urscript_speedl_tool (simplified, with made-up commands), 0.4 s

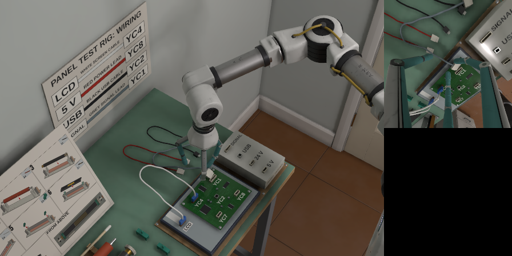R 32 1378 965, -1 100 2, 90 2 -43, 54, tips 0 -51 199, 21 12 199, -22 13 200. Base. Camera 1437, 0 78 63, 100 0 0

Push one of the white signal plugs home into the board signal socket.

speedl(in_tool([0.004, 0.003, 0.025, -0.03, 0.00, 0.02]), a=5)
rq_move(176)
set_thumb([0.000, 0.000, 0.000])
set_index([0.000, 0.000, 0.000])
set_middle([0.000, 0.000, 0.000])
set_base([0.000, 0.000, 0.000])
